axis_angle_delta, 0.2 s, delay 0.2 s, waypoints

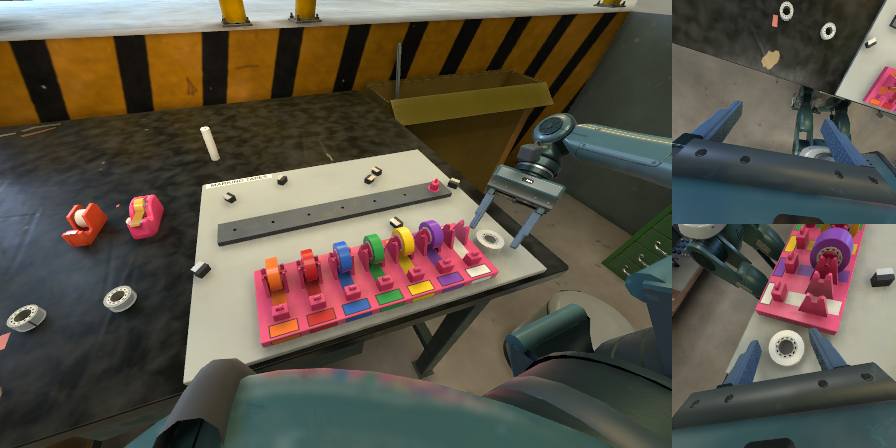R 312 -449 52, -30 64 -71, 90 43 0, 67. L 289 336 312, 0 0 -100, 0 -100 0, 110. Base. Head -22 45. Camera 105 -30 418, 66 -26 -70, -37 -93 0

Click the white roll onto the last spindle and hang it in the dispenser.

right position: 0.0 0.0 -1.3; rotation: 0.57 -0.18 0.80 0.7; gripper: 6.0
left position: 0.0 0.0 0.0
base: -0.1 -0.1 0.0
head: 0.2 -0.1
